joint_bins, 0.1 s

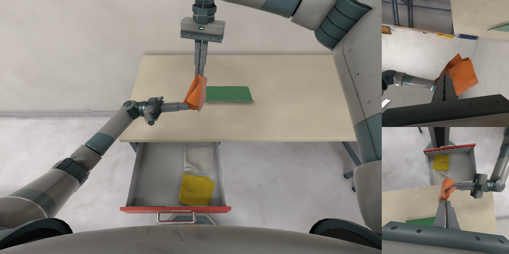R joints 99 16 -90 80 106 -95 80, 631 -30 1142, -14 3 -99, 27 96 0, 5. L joints 30 26 -38 80 140 -68 -76, 576 19 1019, -10 -97 21, 94 -16 -29, 3. Torso joints 796. Base. Head 0 55. Camera 129 1 1510, 57 0 -82, 0 -100 0

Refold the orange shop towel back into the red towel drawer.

128 130 128 131 130 129 141 13 130 128 129 128 124 128 123 0 128 128 128 128 128 128
